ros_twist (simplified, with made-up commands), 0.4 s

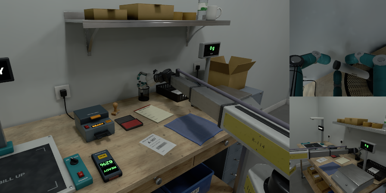R 675 -864 127, 88 -33 -34, -32 12 -94, 34, tips 0 -25 133, 22 12 133, -22 12 133. Camera 396 460 553, 16 -92 -37, -98 -18 0

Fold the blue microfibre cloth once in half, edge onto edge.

twist: {linear: {x: 0.000, y: 0.000, z: 0.035}, angular: {x: 0.00, y: 0.00, z: 0.00}}
gripper: {position: 0.033}
thumb: {thumb_x: 0.000, thumb_y: 0.000, thumb_z: 0.000}
index: {index_x: 0.000, index_y: 0.000, index_z: 0.000}
middle: {middle_x: 0.000, middle_y: 0.000, middle_z: 0.000}
